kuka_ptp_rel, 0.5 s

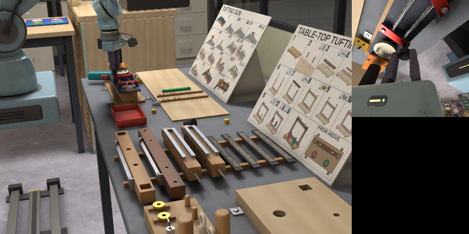R joints -13 35 23 132 -48 23 -77, 379 198 859, 0 -1 -100, -58 -82 0, 25. Torso joints 523. Base. Camera 177 -1373 1218, 24 91 -33, 96 -27 -4

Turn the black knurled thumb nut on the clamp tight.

PTP_REL {A1 -4.34, A2 -0.88, A3 -4.73, A4 0.20, A5 7.92, A6 -2.33, A7 17.19}
GRIP(14.9)
